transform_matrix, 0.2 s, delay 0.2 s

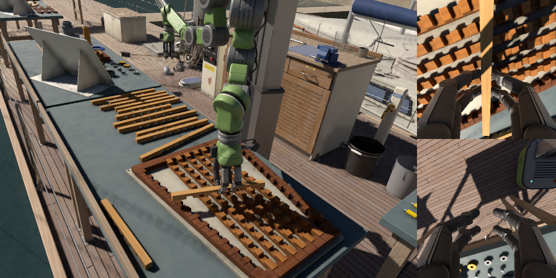R 214 -607 86, 0 0 -100, 0 100 0, 23, tips 18 -19 146, 18 19 146, -18 19 146, -18 -19 146. L 253 606 70, -1 10 -99, 3 99 10, 11, tips 19 13 146, 18 -14 146, -18 -14 146, -18 14 146. Base. Camera 523 1214 633, -27 -81 -52, -96 28 7
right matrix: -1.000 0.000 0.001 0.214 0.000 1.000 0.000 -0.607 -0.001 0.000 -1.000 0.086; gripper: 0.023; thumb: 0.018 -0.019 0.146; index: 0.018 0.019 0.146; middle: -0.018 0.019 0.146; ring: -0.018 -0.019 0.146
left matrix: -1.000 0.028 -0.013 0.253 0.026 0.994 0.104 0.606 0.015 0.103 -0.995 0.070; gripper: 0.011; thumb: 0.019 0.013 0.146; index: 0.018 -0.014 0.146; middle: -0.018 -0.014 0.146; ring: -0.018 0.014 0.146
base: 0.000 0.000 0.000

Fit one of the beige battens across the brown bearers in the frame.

right matrix: -1.000 0.000 0.000 0.214 0.000 1.000 0.000 -0.606 0.000 0.000 -1.000 0.086; thumb: 0.018 -0.019 0.147; index: 0.018 0.019 0.147; middle: -0.018 0.019 0.147; ring: -0.018 -0.019 0.147
left matrix: -0.977 -0.209 -0.045 0.179 -0.213 0.969 0.123 0.681 0.018 0.129 -0.991 0.062; gripper: 0.000; thumb: 0.018 -0.013 0.131; index: 0.018 0.022 0.123; middle: -0.018 0.023 0.122; ring: -0.018 -0.022 0.124
